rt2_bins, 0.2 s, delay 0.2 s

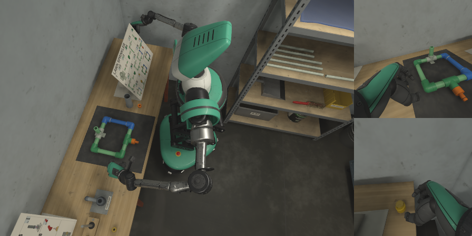R 405 -647 55, 36 53 -77, 83 -56 0, 31, tips 15 15 124, 15 78 126, 6 44 74, -10 40 66, -21 39 59. L 475 332 100, -5 -51 -86, -96 25 -9, 23, tips 15 -20 125, 15 -73 126, 6 -43 74, -10 -40 66, -21 -39 59. Base. Camera 254 639 1305, -10 -42 -90, -99 9 7

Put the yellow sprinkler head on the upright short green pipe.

0 134 138 116 128 128 128 173 128 128 128 128 128 128 128 128 128 128 128 128 128 128 128 128 128 128 128 128 128 194 128 128 128 128 128 128 128 128 128 128 128 128 128 128 128 128 128 128
